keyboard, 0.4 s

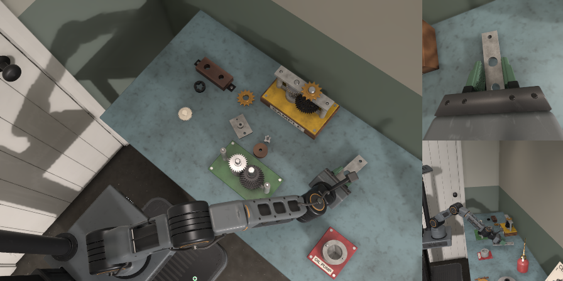R 268 1213 247, 63 57 53, 65 -1 -76, 34. Base. Camera 1251, -9 95 29, 100 10 0

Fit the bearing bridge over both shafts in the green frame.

> a42 r50 w15 e12 j1 x33
